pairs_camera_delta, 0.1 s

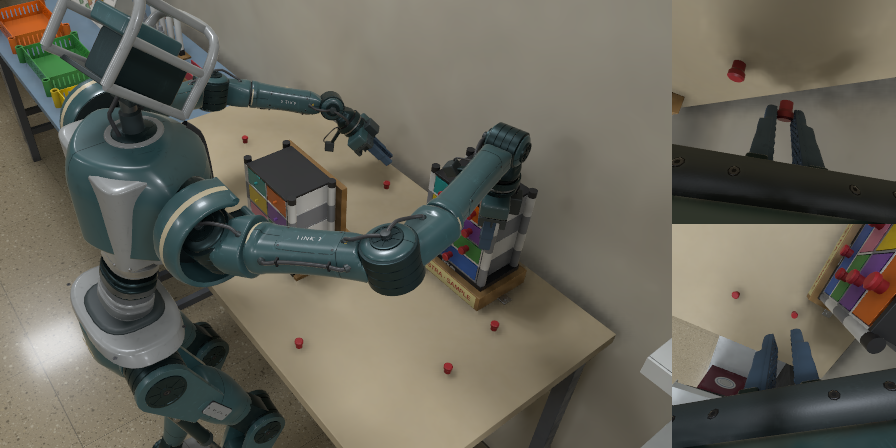R 276 27 1236, -2 75 66, 22 -64 74, 16. L 134 -175 1767, 70 59 40, 12 -66 74, 16. Base. Camera 1088, 2 -75 -66

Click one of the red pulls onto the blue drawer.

R: position x=+0 y=+0 z=+0 grip=+1 | L: position x=+0 y=-7 z=-6 rotation rx=-0.1 ry=+0.0 rz=+0.1 grip=-16 | base forward=+0 left=+0 turn_left=+0.0
